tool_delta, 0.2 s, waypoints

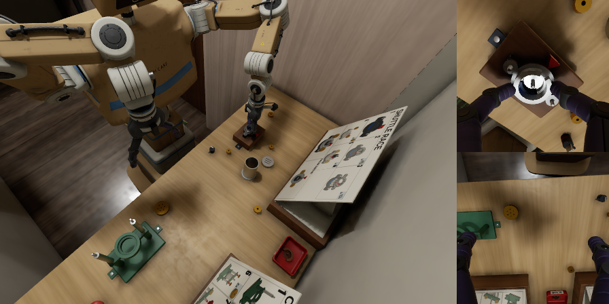R -170 547 349, 0 100 0, 72 0 70, 126, tips 0 -74 146, 0 74 147. L 137 758 603, 0 100 0, 8 0 -100, 39, tips 0 28 146, 0 -28 146. Base. Camera 832, 5 85 53, 100 -6 0

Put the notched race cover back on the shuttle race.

R500500500 L500500502500500500502t500502500i500498500
